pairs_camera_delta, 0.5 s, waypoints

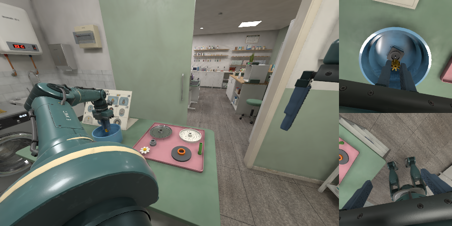R 241 37 152, 0 91 42, 59 34 -74, 110. L -388 93 699, 0 91 41, 95 13 -28, 20. Base. Head 54 24. Camera 473, 0 -91 -41

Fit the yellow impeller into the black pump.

R: position x=+0 y=+0 z=+0 | L: position x=-1 y=+19 z=+9 grip=-10 | base forward=+0 left=+0 turn_left=+0.0
